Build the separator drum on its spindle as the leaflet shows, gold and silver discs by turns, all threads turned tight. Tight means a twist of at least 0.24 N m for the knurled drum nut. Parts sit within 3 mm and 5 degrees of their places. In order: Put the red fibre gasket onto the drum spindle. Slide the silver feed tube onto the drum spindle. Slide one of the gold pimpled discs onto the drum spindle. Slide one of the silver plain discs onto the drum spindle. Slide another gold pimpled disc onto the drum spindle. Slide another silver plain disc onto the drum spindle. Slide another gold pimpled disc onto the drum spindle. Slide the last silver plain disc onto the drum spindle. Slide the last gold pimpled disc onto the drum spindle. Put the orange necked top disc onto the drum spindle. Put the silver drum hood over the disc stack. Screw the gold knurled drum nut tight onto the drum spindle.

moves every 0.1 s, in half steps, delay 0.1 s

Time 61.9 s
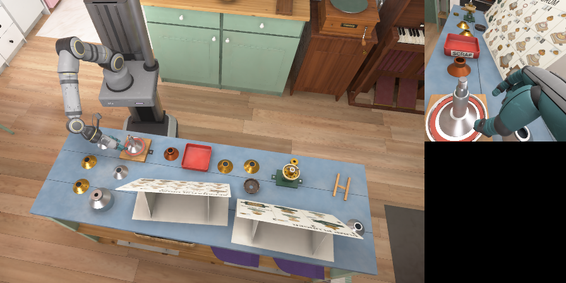C560 R395769405532588534572500431029t513511605i513568606m505537562e356689470

R391526435500552500500
R389530437500556500500
R391532438500556500500
R391532438499556502500
R391534438499556502500
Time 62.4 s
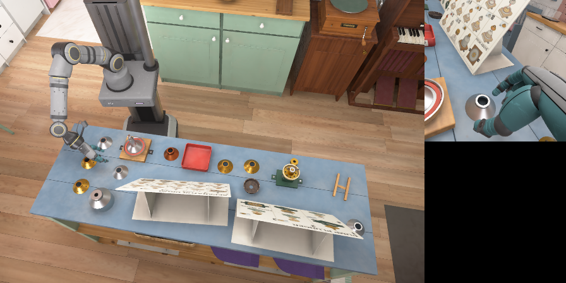C560 R373773392543588521544500410030t513510605i513569606m505537562e349694468

R391532438499556502500
R391534438500556500500
R392532439500554500500
R398532441500552500500
R412526450499544502500
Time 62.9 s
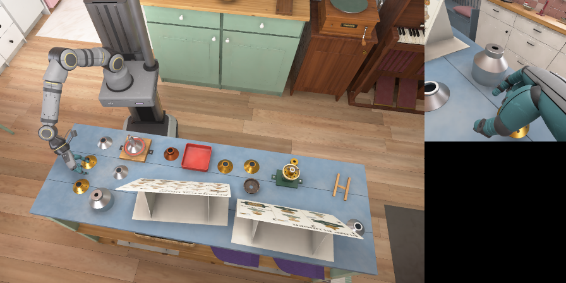C560 R355778381547588507513501401030t513510605i513569606m505537562e346698466

R433522459499536502500
R456514472
hold
hold
R497504495500502500500
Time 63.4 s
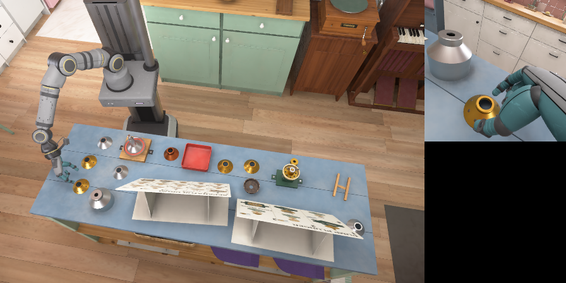C560 R343781374547588496491500400030t513510605i513569606m505537562e344702464

hold
hold
R505518481
R509532469
R513546459
R513550459
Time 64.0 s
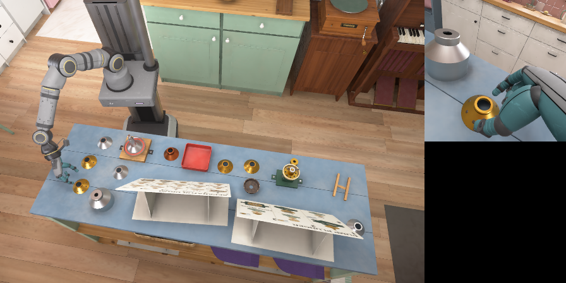C560 R343784372547588496491500400030t513510605i513569606m505537562e344706461

R508550468
R506546479
R502534488
hold
hold
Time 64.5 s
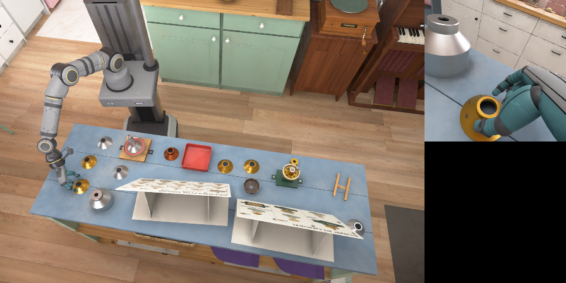C560 R345791368547588496491500400030t513510605i513569606m505537562e344712458

Rt500504500i500497500
Rt500506500i500495500
hold
Rt500501500i500495500
Rt500503499i500497499
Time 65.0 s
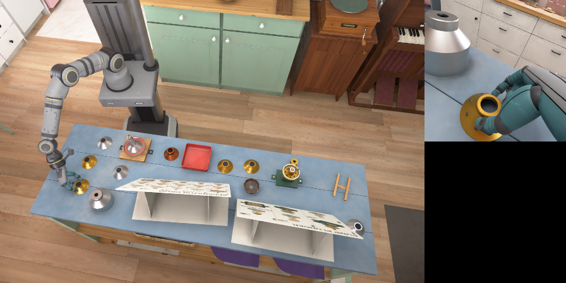C560 R345792368547588496491500400024t513514605i513564605m505537562e343712458

Rt500506499i501494499m500500498
Ri500495499m500500497
Rt500506499i500495499
Rt500506499i500494499m500500497
Rt500507499
Rm501500497
hold
Rm500500498
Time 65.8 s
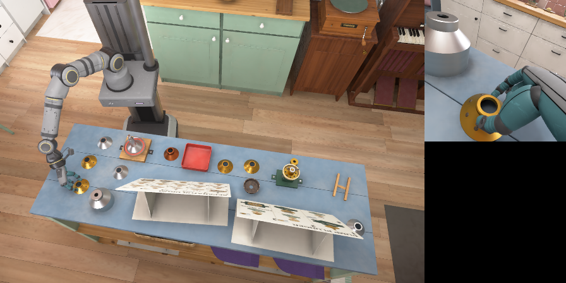C560 R345792368547588496491500400021t513516604i513563605m506537556e343712458

R500502497
R501492498
R507476503500498500500m500501499
R527460517500490500500e515448523
R549446535500478500500t500503500i500496500e519432533
R573436553500468500500m500500501
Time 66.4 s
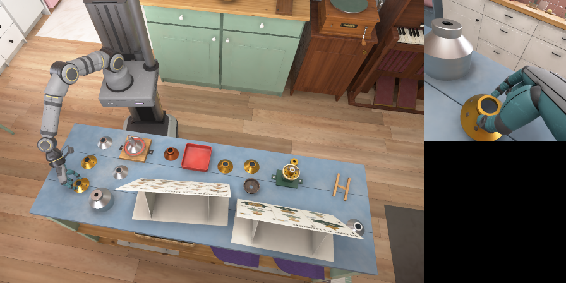C560 R348787370547588497494500400020t513517604i513562605m505538555e345707459

R590428567501462498500m500499502
R599424575501458498500i501497500
R605422580503456500500t500505499i501495499
R607422581503454500500t500506499i501494499
R608422582502454501500m500500499
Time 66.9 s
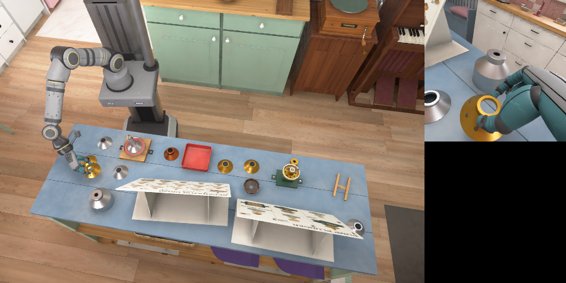C560 R365773384546588509519500402020t513517604i513561605m505537556e351693468

R608422582501454498500t500507499i500493499
R608422582501454498500m500501498
R608422582501454498500
R608424582503454500500
R613436583503454500500
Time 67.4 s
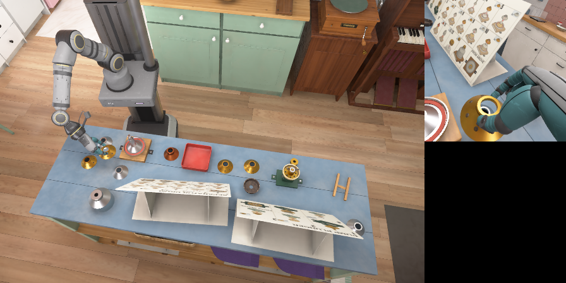C560 R383760398542588520543500410020t513517604i512561605m505538554e357684477

R613452583503454500500
R600484573501460498500
R579514558500468500500
R552540537
R528552520500488500500t500506499i501495499
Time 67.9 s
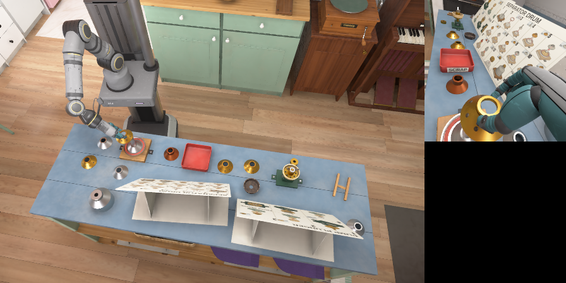C560 R402755414535589531566500424020t513517604i512561605m505538554e364679484

R514544508t500504500i501497500m500500501
R504528501
Rm500499502
Ri500496499
hold
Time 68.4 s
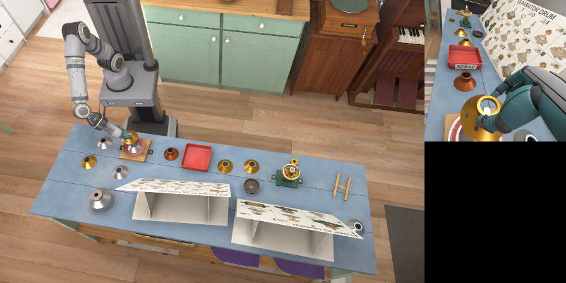C560 R404760415534588532567500426020t513517605i513562606m505537556e364680482

hold
R497518497
R497534497
R497546497
R497550497
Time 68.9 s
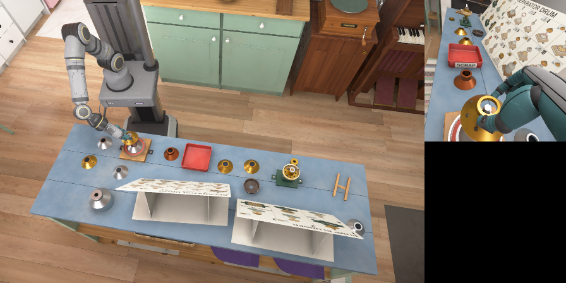C560 R404762415534588532567500426020t513517605i512562605m505537556e363680481

R498546496
R500544497
R500550497
R500558497
R500566497
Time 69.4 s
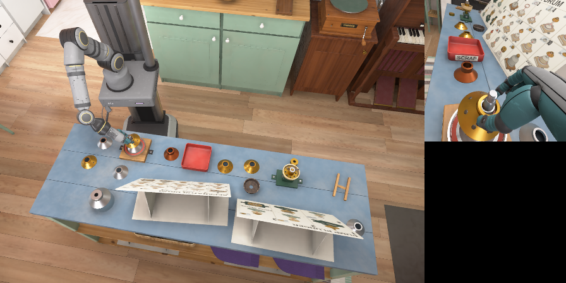C560 R404772415534588532568500426020t513517605i512562605m505537556e361684476

R500570497
R500560497
R498548499
hold
R500516497
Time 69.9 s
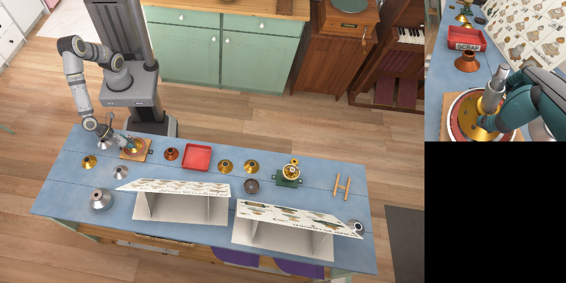C560 R404782415534588532568500426020t513517605i512562605m505537556e358688471

R500508497
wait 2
Rt500503499i500497500
Rt500501500i500499500
Rt500499500i500501500
Rt500499500i500501500
Rt500498500i500502500
Rt500497500i500503500
Rt500495500i500505500m500500501
R498502496m500500503
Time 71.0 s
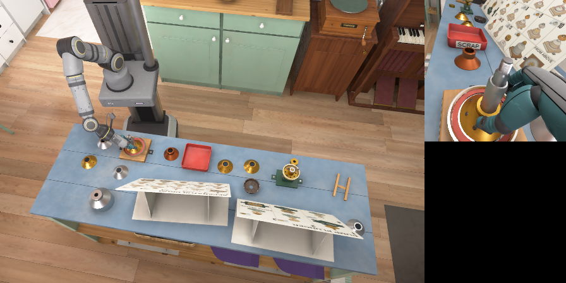C560 R404783415534588532567500426024t513514605i512565605m505537556e358688470

Ri500502500m500500504
Rt500499500m500500504
Rm500500503
hold
R498502496
R490496487
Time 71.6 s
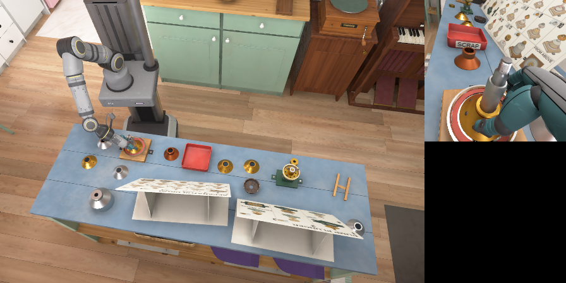C560 R403783415534588532567500426029t512511605i512568605m505536562e358688470

R476488476
R455478456
R439472438501502498500t500499500i500501500
R426480420501510498500
R422494406500520500500
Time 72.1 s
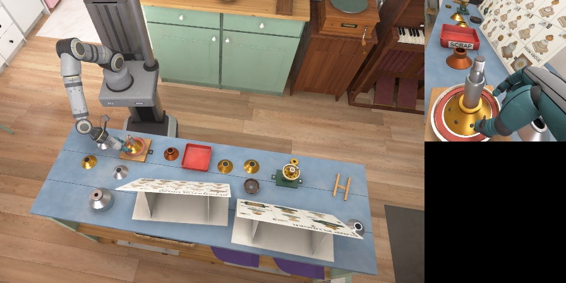C560 R396779408535588531567500426030t512510605i512568605m505536562e356690469

R423512402500528500500
R430522402500530500500
R443524418500528500500
R456520436500522500500
R471514459
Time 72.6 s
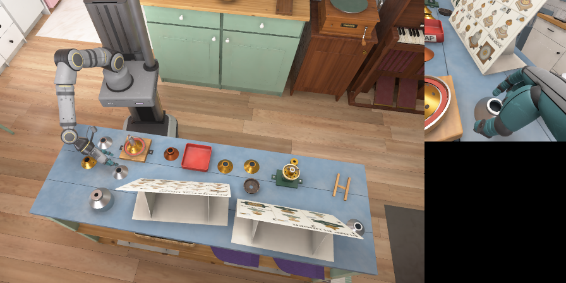C560 R385781392540588526555500416030t512510605i512568605m505536562e353697463

hold
hold
hold
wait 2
R514516488
R528530479
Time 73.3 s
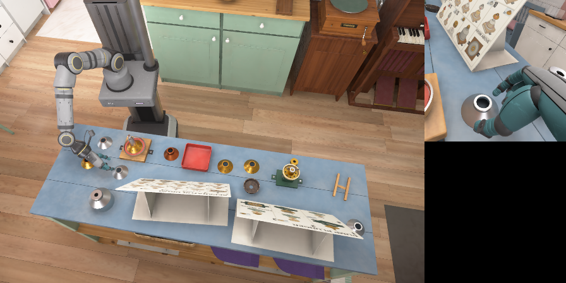C560 R382782389541588524551500414030t512510605i512568605m505536562e353699461

R537544473
R537550473
R526550480
R516546487
R509534492
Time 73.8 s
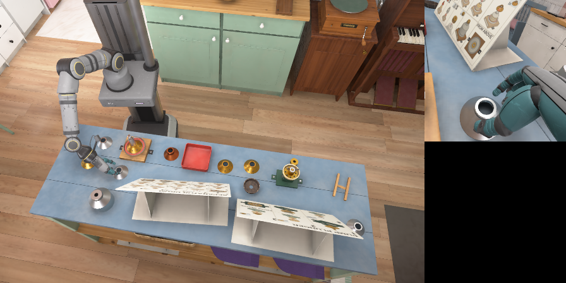C560 R388789385541588524551500414030t512510605i512568605m505536562e354705457

hold
hold
Rt500503500i500497500
R498504496t500505500i500495500
Ri500495500
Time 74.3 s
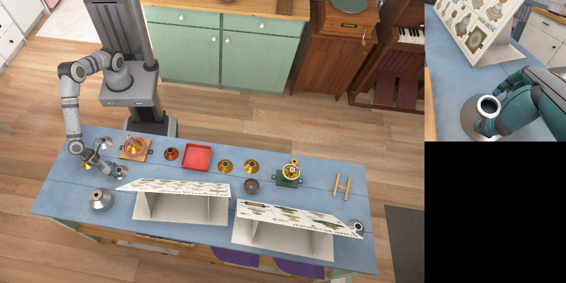C560 R389792385541588524551500414028t512511605i512567605m505536562e354707456

Rt500505500i500495500
Rt500502500i500498500
Rt500504499i501496499m500500499
Rm500500497
Rt500506499i501494499
Ri500495500m500500497
Rm500500497
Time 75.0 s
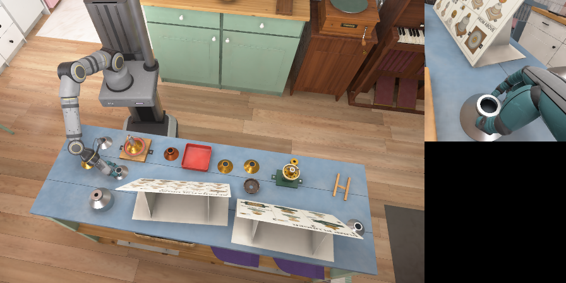C560 R389792385541588524551500414022t513515604i513563605m505537559e354707456

R500504497t500505500i500494500
Rt500506499i501493499m500500498
Rt500507499m500500498
R500502497
R500492497m500501498
R500476497
R500450497500498500500
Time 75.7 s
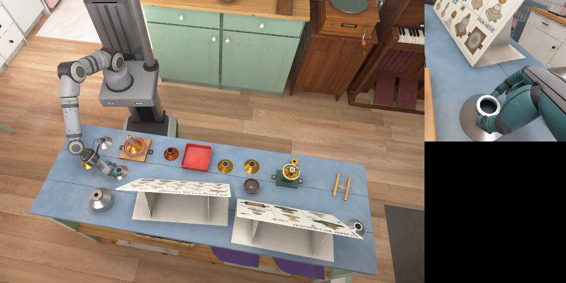C560 R388791385541588524551500414020t513517604i513561605m505537555e354706456

R498422496500494500500t500504500i500496500
R498394496500492500500t500503500m500500502
R500376500500488500500
R506366515500486500500m500499502
R516368534500484500500i500497499
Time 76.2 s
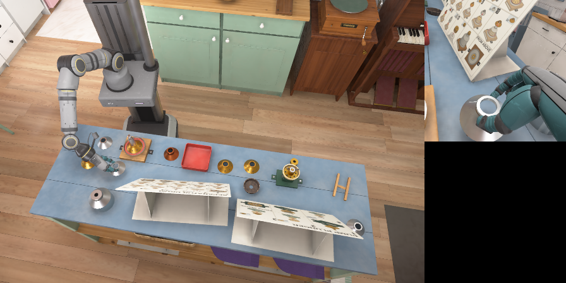C560 R388775385540588525554500416021t513516605i513561606m505537556e357698461

R532386562502484501500
R546406586502484501500t501507499i500494499
R560430605502484501500
R563446613500484500500t501508499i501493499m500500499
R562464611501486498500
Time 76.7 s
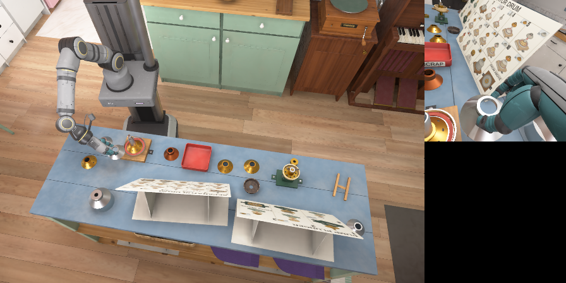C560 R395755398536589529562500422020t513517605i512561605m505537556e362684475

R553482600501488498500m500501498
R539510573i501492499
R525536546503494500500
R512554523
R507558508t500505499i500495499
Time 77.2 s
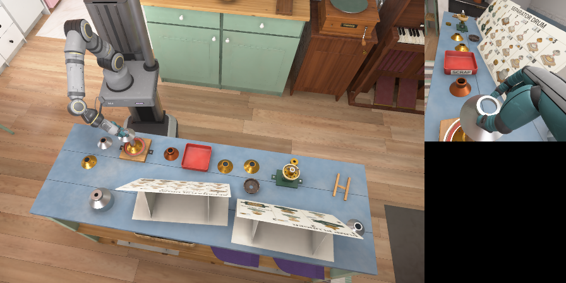C560 R404754414535589531567500426020t513517605i513561606m505538554e365679484

R502546501t500504499m500500501
Rm500499502
hold
Ri501496499
hold
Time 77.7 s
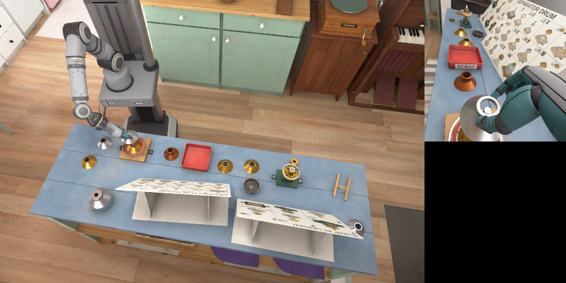C560 R404760415534588532567500426020t513516604i512560605m505537556e364680482

hold
R498516496
R498530496
R497544495
R498546496
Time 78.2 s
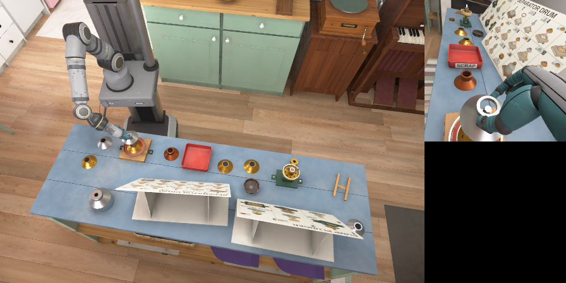C560 R404762415534588532567500426020t513516604i513561605m505537556e364681480

R498544496
R500542497
R500546497
R500552497
R500558497
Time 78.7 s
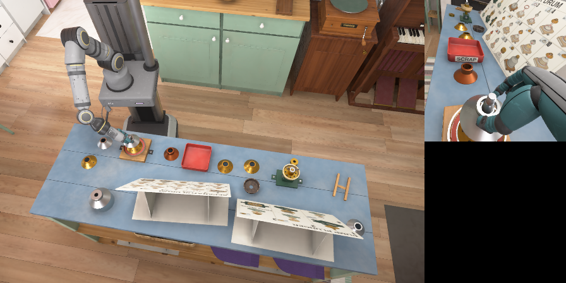C560 R404770415534588532567500426020t513516604i513561605m505537556e362683476

R500562497
R500554497
R500544497
hold
hold
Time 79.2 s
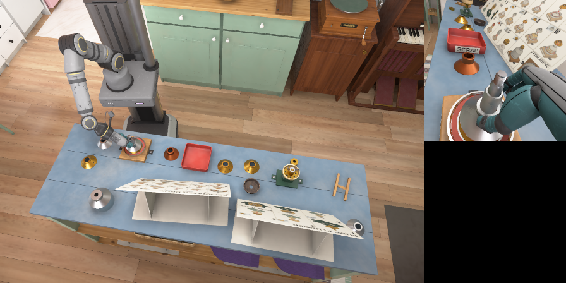C560 R404779415535588532567500426020t513516604i513561605m505537556e360687472

R498508496
hold
hold
hold
R500502497t501504500i500497500m500500501
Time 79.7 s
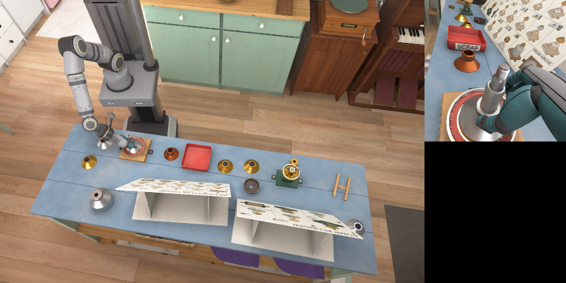C560 R404781415534588532567500426020t513516604i513561605m505537556e359687471

Rt500501500i500499500m500500501
Rt500499500i500501500m500500499
Rt500499500i500501500m500500499
Rt500498500i500502500
Rt500497500i500503500
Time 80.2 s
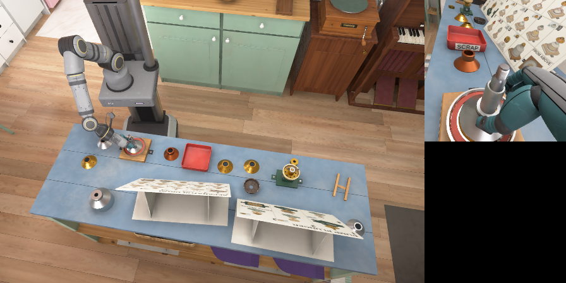C560 R404781415534588532567500426025t513513604i513564605m505537556e359687471

Rt500496500i500504500
Rm500500502
Ri500502500m500500504
Ri500502500m500500505
hold
Rm500500502
R497500495m500500501
R485494483m500500501
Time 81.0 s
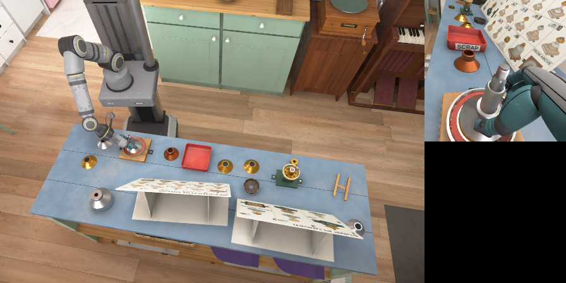C560 R404781415534588532567500426029t513511604i513568605m505536561e359687471

R470484471t500499500i500501500
R442474454500502500500
R416470445500508500500
R388480451500520500500
R370494467500534500500
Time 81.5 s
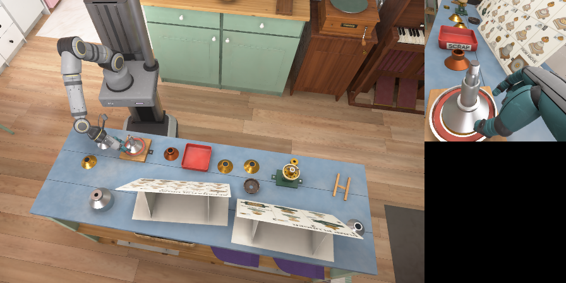C560 R394776408535588531565500424030t513510604i513568605m505536562e357688471

R356508481500546500500
R350516492500552500500
R349520496500554500500
R348522498500554500500
R350522498500552500500
